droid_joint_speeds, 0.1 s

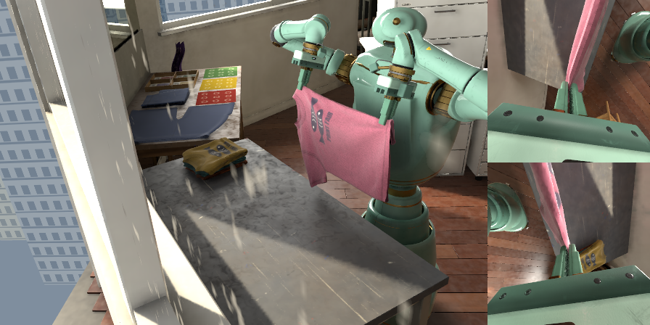R joints 134 49 -81 131 154 -122 37, 357 -177 1187, 34 0 -94, 94 0 34, 4. L joints 127 59 -72 132 160 -134 35, 362 235 1189, 33 1 -94, -94 1 -33, 6. Torso joints 300. Base. Camera 1210 1043 1676, -39 -80 -47, -88 47 -8

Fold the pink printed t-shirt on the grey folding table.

[-0.28, -0.02, -0.03, 0.00, -0.35, 0.08, -0.06, 0.99, -0.31, 0.04, 0.04, 0.04, -0.35, 0.11, -0.14, 0.93, 0.000, 0.000, 0.000, 0.00]
